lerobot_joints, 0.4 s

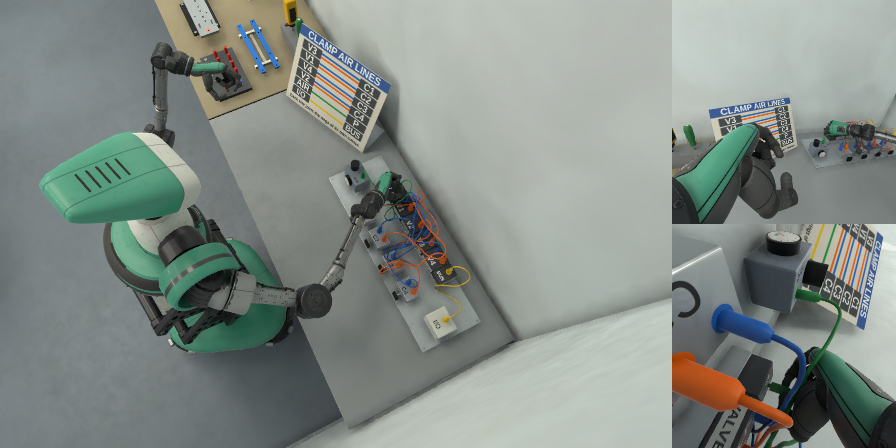R joints 63 42 -63 77 24 -23 -29, 742 -228 90, 81 -38 -44, 42 91 0, 1, tips 16 35 106, 18 56 109, 7 45 63, -10 43 56, -22 42 51. L joints 27 34 31 129 83 -99 34, 410 257 323, 8 -70 -70, -98 9 -20, 12, tips 17 -28 106, 17 -67 108, 7 -44 74, -10 -40 66, -21 -39 59. Torso joints 231. Base. Camera 162 -627 1425, 22 29 -93, 81 -59 0
{"right_j1.pos": 63.1, "right_j2.pos": 41.5, "right_j3.pos": -63.5, "right_j4.pos": 77.2, "right_j5.pos": 23.9, "right_j6.pos": -22.5, "right_j7.pos": -29.2, "right_grip.pos": 1, "right_thumb_x.pos": 15.5, "right_thumb_y.pos": 35.1, "right_thumb_z.pos": 106.2, "right_index_x.pos": 18.4, "right_index_y.pos": 56.3, "right_index_z.pos": 109.0, "right_middle_x.pos": 6.8, "right_middle_y.pos": 45.1, "right_middle_z.pos": 62.7, "right_ring_x.pos": -9.8, "right_ring_y.pos": 43.2, "right_ring_z.pos": 56.5, "right_little_x.pos": -21.8, "right_little_y.pos": 41.7, "right_little_z.pos": 51.2, "left_j1.pos": 26.9, "left_j2.pos": 33.7, "left_j3.pos": 31.5, "left_j4.pos": 129.0, "left_j5.pos": 83.3, "left_j6.pos": -98.6, "left_j7.pos": 34.3, "left_grip.pos": 13, "left_thumb_x.pos": 17.1, "left_thumb_y.pos": -27.9, "left_thumb_z.pos": 106.1, "left_index_x.pos": 17.2, "left_index_y.pos": -66.7, "left_index_z.pos": 107.9, "left_middle_x.pos": 6.5, "left_middle_y.pos": -43.7, "left_middle_z.pos": 74.0, "left_ring_x.pos": -9.8, "left_ring_y.pos": -40.3, "left_ring_z.pos": 65.8, "left_little_x.pos": -21.3, "left_little_y.pos": -39.1, "left_little_z.pos": 59.4, "t1.pos": 231.2, "forward.pos": 0.0, "left.pos": 0.0, "turn_left.pos": 0.0}

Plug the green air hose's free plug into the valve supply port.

{"right_j1.pos": 62.4, "right_j2.pos": 40.9, "right_j3.pos": -63.9, "right_j4.pos": 75.5, "right_j5.pos": 23.8, "right_j6.pos": -21.3, "right_j7.pos": -29.3, "right_grip.pos": 0, "right_thumb_x.pos": 21.0, "right_thumb_y.pos": 57.6, "right_thumb_z.pos": 92.2, "right_index_x.pos": 23.9, "right_index_y.pos": 34.2, "right_index_z.pos": 92.8, "right_middle_x.pos": 6.8, "right_middle_y.pos": 45.2, "right_middle_z.pos": 62.9, "right_ring_x.pos": -9.8, "right_ring_y.pos": 43.3, "right_ring_z.pos": 56.3, "right_little_x.pos": -21.4, "right_little_y.pos": 41.7, "right_little_z.pos": 51.1, "left_j1.pos": 27.1, "left_j2.pos": 33.8, "left_j3.pos": 31.2, "left_j4.pos": 128.8, "left_j5.pos": 83.2, "left_j6.pos": -98.4, "left_j7.pos": 34.3, "left_grip.pos": 13, "left_thumb_x.pos": 17.0, "left_thumb_y.pos": -27.8, "left_thumb_z.pos": 106.1, "left_index_x.pos": 16.8, "left_index_y.pos": -66.5, "left_index_z.pos": 107.9, "left_middle_x.pos": 6.5, "left_middle_y.pos": -43.8, "left_middle_z.pos": 74.1, "left_ring_x.pos": -9.9, "left_ring_y.pos": -40.4, "left_ring_z.pos": 65.3, "left_little_x.pos": -20.8, "left_little_y.pos": -39.6, "left_little_z.pos": 59.5, "t1.pos": 230.8, "forward.pos": 0.0, "left.pos": 0.0, "turn_left.pos": 0.0}
